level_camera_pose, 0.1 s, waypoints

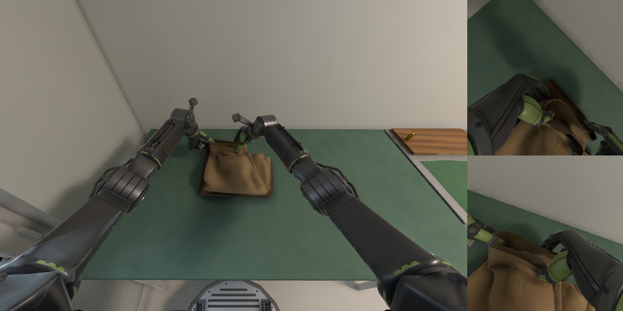R 17 572 572, -42 90 -11, 0 12 99, 44, tips 15 17 125, 24 75 125, 6 75 125, -10 40 65, -21 39 60. L -105 568 572, 71 69 13, 69 -64 -33, 30, tips 15 -24 124, 24 -69 125, 6 -69 126, -10 -40 66, -21 -39 59. Base. Head 0 48. Camera 1407, 0 75 67, 100 0 0
R504643393458590489500512599044t500500500i500500500m500500500r500500500l500500500 L474642393571569513569436467030t500500500i500500500m500500500r500500500l500500500 B500500500 E500500

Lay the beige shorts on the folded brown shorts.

R504643393458590490500511599039t500504499i500498500m500498500r500500501 L474642393571569513569436467029i500499500r500500499l501500500 B500501500 E502499
